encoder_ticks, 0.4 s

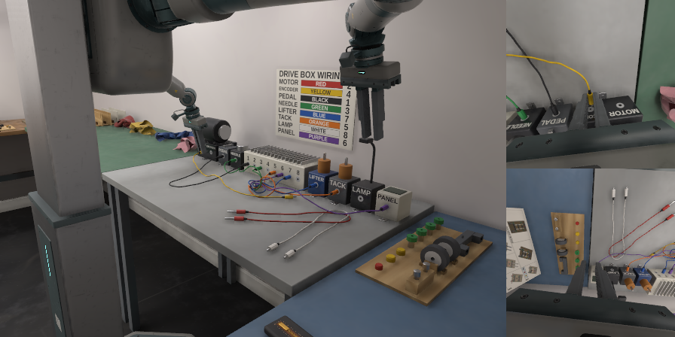R joints 106 88 -114 131 -106 74 -129, 451 -463 295, 24 -2 -97, 9 100 1, 23. L joints 76 61 -115 88 -108 40 -141, 600 492 55, 25 -1 -97, 0 100 -1, 13. Torso joints 872. Base. Camera -338 -924 460, 64 72 -28, 75 -66 0
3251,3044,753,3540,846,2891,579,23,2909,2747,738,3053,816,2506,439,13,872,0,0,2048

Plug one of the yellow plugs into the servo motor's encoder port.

3251,3044,753,3539,846,2891,579,23,2897,2735,739,3036,812,2495,440,0,872,0,0,2048
